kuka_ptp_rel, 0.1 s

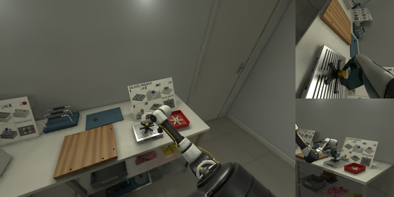R joints 9 32 102 46 -67 -52, 503 -362 80, 30 -24 -92, 64 77 0, 11, tips 13 29 124, 17 64 125, 6 45 62, -10 43 56, -22 42 51. Torso joints 447. Base. Head -36 36. Camera 62 -56 705, 66 -47 -59, -58 -81 0

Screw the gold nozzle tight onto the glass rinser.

PTP_REL {A1 1.07, A2 -2.49, A3 -0.56, A4 -7.08, A5 -1.94, A6 12.04}
GRIP(0.0)
